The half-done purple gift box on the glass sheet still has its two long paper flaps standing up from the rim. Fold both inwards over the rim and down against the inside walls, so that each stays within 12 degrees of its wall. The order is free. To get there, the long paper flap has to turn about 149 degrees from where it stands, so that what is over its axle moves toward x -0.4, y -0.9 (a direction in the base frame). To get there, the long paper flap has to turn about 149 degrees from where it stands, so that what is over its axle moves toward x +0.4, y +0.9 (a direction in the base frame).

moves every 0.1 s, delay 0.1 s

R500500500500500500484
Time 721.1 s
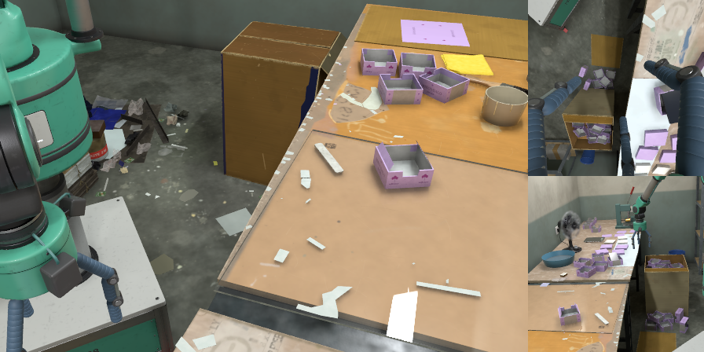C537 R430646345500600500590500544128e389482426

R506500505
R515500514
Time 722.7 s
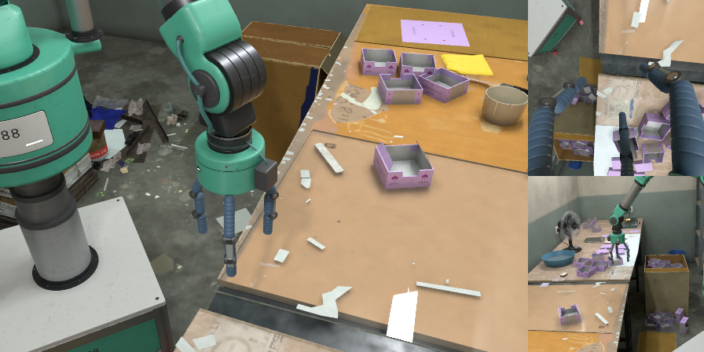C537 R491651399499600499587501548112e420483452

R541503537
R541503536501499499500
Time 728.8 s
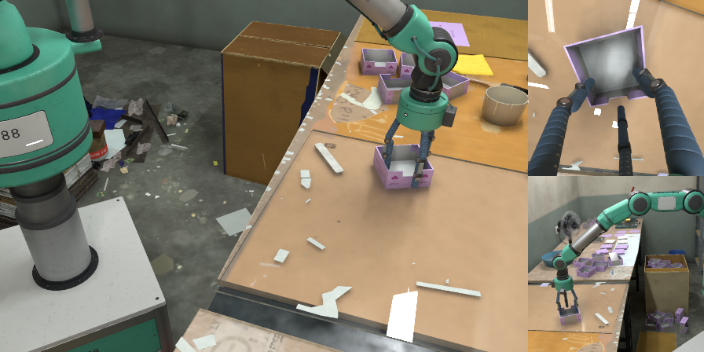C537 R583679484500600500582500557085e475538495

hold
hold
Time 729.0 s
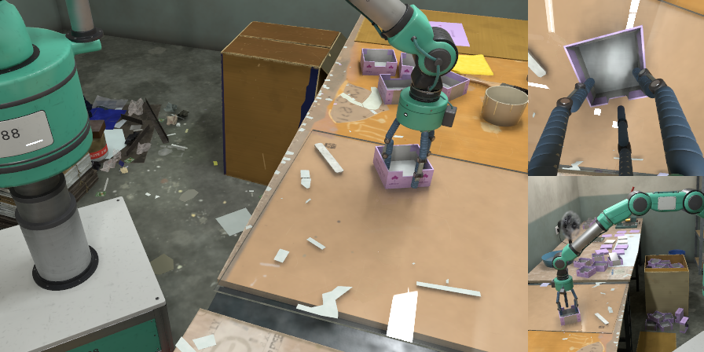C537 R583679484500600500582500557085e475538495

R500499500500500500490
R500499500500500500490
R500499500500500500490
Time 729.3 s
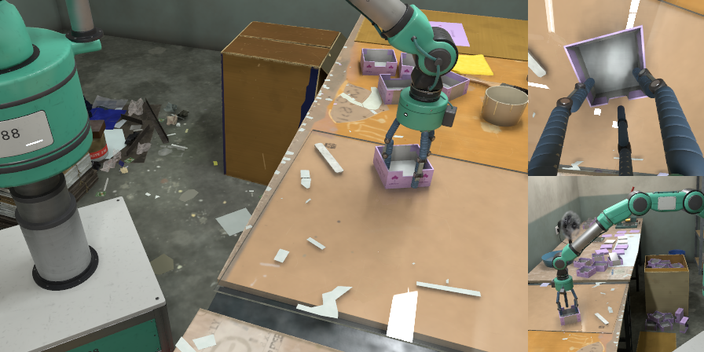C537 R583679484500600500582500557084e475538495

hold
R500500500
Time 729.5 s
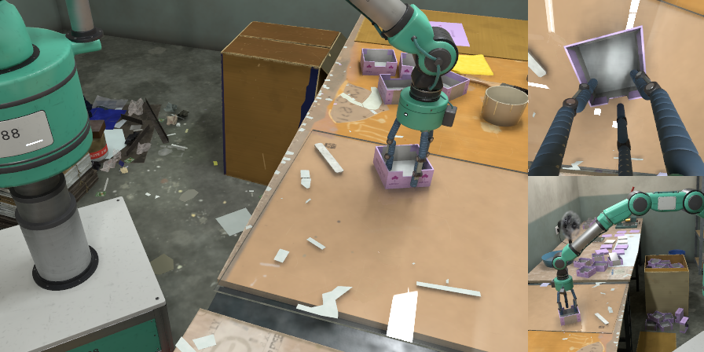C537 R583679484500600500582500557075e475538495

R500500500500500500497
R500494500
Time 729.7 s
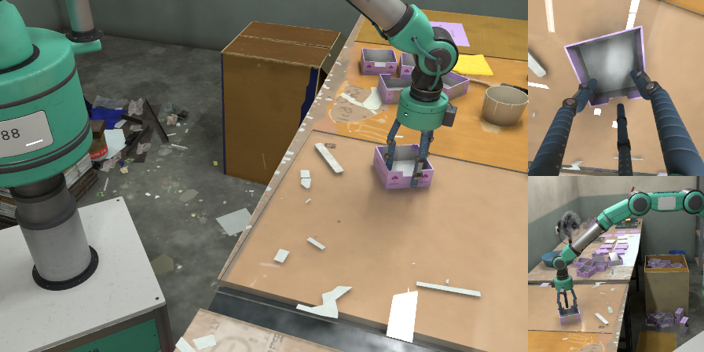C537 R583679484500600500582500557072e475538495

R500483500
R500470500
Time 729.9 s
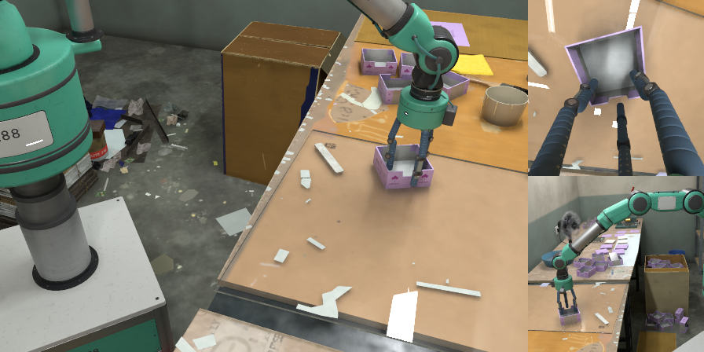C537 R583676484500600500582500557072e475536495

R500461500
R500458500500500500540
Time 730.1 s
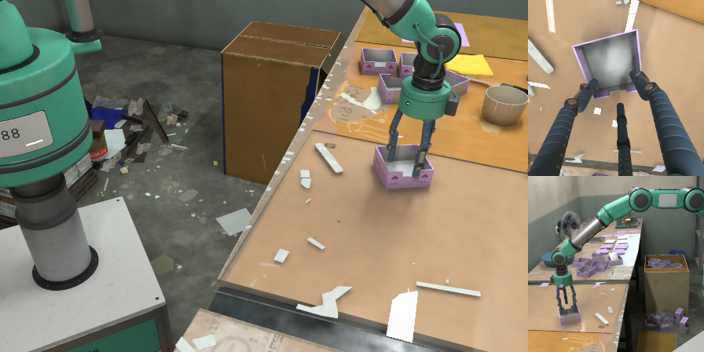C537 R583668484500600500582500557072e473530495

R500462500500500500540
R500472500500500500540
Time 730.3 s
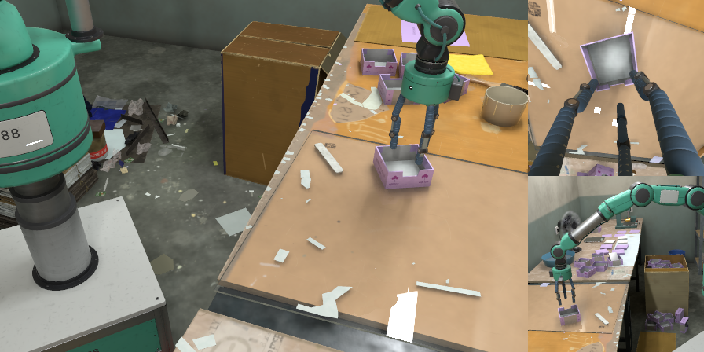C537 R583659484500600500582500557072e471525496

R500484500500500500540
R500492500500500501540
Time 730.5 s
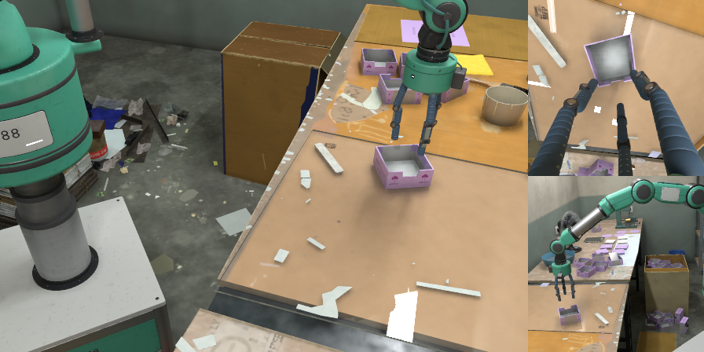C537 R583656484501600500582499557090e470522496

R500498500500500501538
R500500500
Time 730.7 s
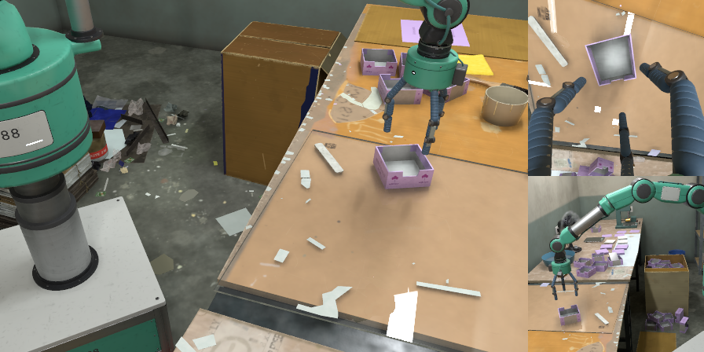C537 R583655484500600500582500557126e470522496

hold
hold
